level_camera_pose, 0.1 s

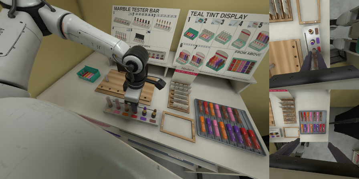R 438 203 86, 0 100 0, 88 0 -47, 128. L 3 402 232, 0 100 0, -26 0 -97, 21. Base. Head 28 49. Camera 1335, 0 76 65, 100 0 0
R610551271500600500588500453128 L501600308500600500474500403021 B500500500 E500500

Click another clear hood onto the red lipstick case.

R610551272 L501601308500600500474500403031
